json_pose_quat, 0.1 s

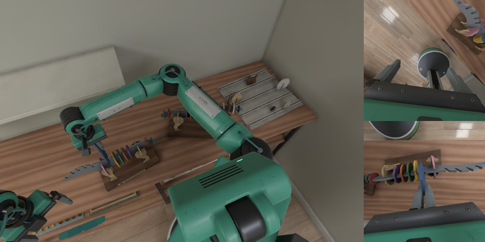R 604 5 283, 0 0 -100, 40 92 0, 5. L 477 254 380, -1 0 -100, 0 -100 0, 110. Base. Camera 102 73 994, 34 -43 -83, -82 -57 -4
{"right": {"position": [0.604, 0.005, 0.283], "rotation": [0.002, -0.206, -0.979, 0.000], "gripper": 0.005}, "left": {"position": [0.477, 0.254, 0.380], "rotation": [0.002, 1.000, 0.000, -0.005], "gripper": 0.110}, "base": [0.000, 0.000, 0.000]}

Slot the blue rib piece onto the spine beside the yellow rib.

{"right": {"position": [0.603, 0.004, 0.268], "rotation": [0.002, -0.206, -0.979, -0.001], "gripper": 0.000}, "base": [0.000, 0.000, 0.001]}
